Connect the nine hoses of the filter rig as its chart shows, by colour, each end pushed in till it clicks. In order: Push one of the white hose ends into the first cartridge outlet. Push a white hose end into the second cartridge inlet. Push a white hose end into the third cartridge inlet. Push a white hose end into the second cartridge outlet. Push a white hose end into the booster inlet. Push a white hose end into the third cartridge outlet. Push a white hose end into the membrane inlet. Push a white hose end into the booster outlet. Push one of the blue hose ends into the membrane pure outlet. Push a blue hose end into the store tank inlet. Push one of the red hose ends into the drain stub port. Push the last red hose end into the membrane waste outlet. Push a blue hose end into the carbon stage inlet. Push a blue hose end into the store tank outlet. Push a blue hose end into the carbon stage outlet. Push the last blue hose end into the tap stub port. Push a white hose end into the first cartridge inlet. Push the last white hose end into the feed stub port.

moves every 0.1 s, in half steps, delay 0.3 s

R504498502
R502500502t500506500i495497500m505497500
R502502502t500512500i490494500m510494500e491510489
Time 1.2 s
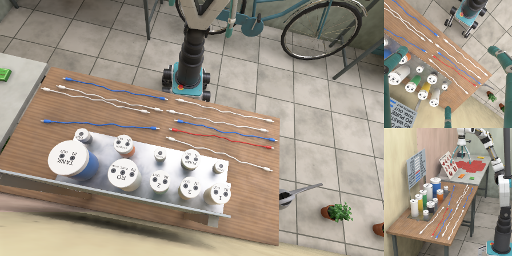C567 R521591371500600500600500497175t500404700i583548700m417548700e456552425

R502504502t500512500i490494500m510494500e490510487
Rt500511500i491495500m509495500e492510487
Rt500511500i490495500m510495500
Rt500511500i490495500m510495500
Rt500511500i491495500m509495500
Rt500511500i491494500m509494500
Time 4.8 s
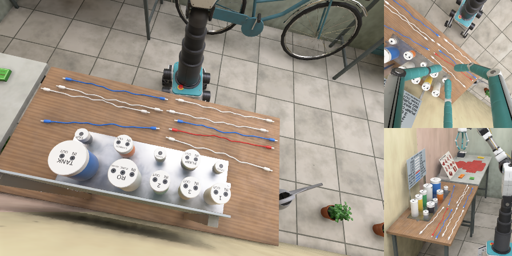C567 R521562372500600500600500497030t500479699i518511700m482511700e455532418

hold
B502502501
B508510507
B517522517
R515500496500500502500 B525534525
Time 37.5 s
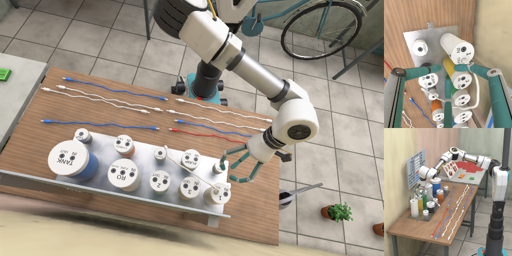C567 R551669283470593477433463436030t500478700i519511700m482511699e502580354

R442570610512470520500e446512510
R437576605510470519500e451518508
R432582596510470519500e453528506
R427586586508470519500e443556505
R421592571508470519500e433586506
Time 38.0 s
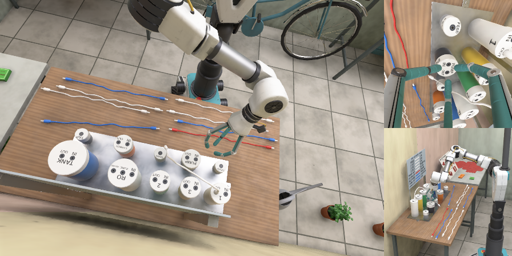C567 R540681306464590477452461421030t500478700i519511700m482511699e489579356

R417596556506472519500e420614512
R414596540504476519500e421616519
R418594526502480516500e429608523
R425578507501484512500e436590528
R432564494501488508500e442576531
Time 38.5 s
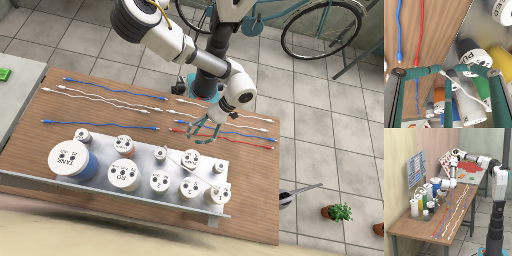C567 R524700321458587473475460412030t500478700i519511700m482511699e477591358

R443548485e448564532
R454536484
R471520488
hold
hold
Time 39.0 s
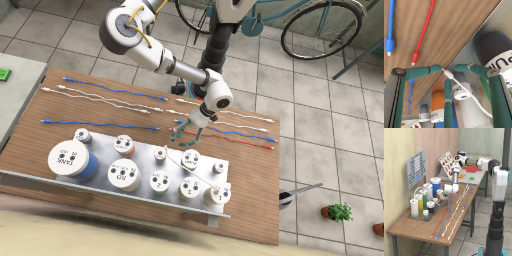C567 R510713321455584470486460409030t500478700i519511700m482511699e464610363

hold
hold
R488498499499494496500
R472498495499488492500
R459502491501484488500e429504550
R457506489502482486500e426516557
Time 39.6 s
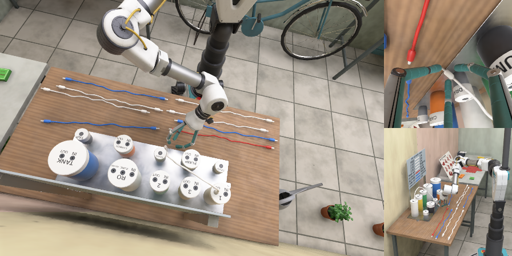C567 R506716320454584470487460409030t500478700i519511700m482511699e462613365

R465516488501486488500
R477522491501490492500
R489522495
R496520498
R498512498
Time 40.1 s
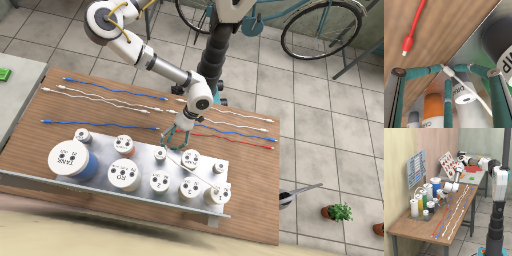C567 R499718317465587467493462408030t500478700i519511700m482511699e451614373

hold
hold
hold
Rt500504500i497499500m502498500
Rt500506500i495498500m507496500
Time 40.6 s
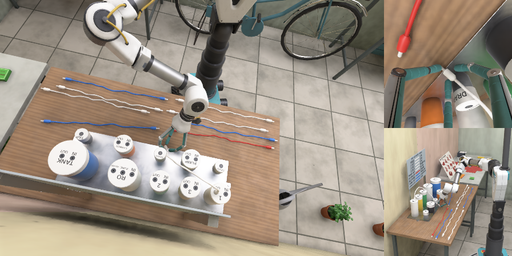C567 R498722316466588466494462408030t500478700i519511700m482511699e449616375

Rt500506500m504497500
Rt500506500i496497500m504498500
Rt500505500i496497500m504498500
Rt500503499i497498499m504498499
Rt500507497i492495497m509495497
Rt500509496i488493495m512493495
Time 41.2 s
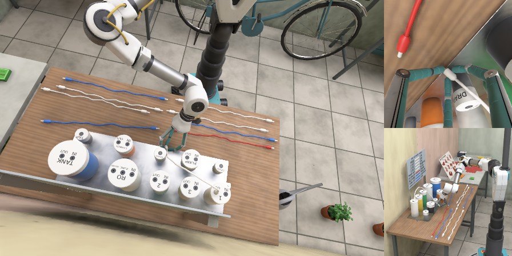C567 R498722316466588466494462408017t500486700i513508700m487508699e449616375

R502496502t500509497
R502492502t500506498i488495496m511495496
R502488502t500504499i488496496m512496496
R502480502m512497496
R502474502i487497496
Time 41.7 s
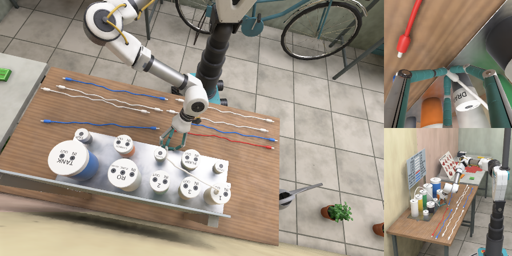C567 R498722316466588466494462408008t500492698i511505699m490504698e449616375

R502466502
R502462502
R502468502m513497496
Rt500503499i486497495
hold
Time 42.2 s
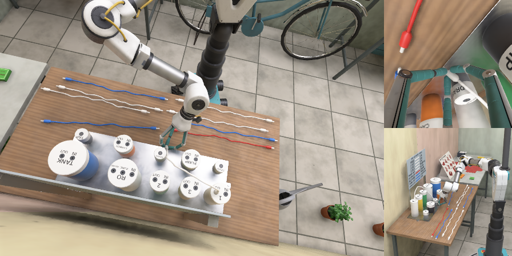C567 R498718316466588466494462408009t500492698i511505699m490505699e448615375

hold
hold
Ri488498496m513497495
R504498502t500502499
R514498514
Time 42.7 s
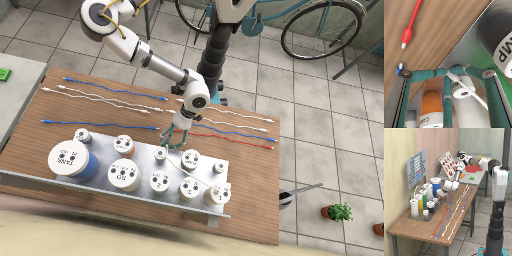C567 R498715316466588466494462408008t500492698i510505698m490505699e447613376

R531498530e509498491
R548496548i487498496
R563496560t500501500
R569498565m514498495
R569500565
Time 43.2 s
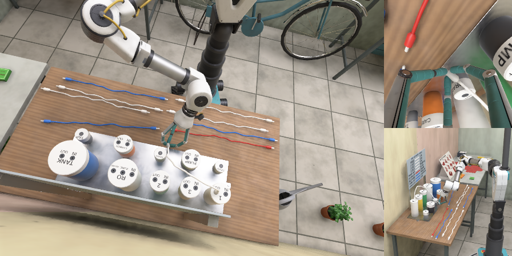C567 R501715319466588466494462408009t500492698i511505699m489505699e448613375

R563504560i486498496
R556506553t500501500e533516478
R543516542
R531524530
R518528518i486499495
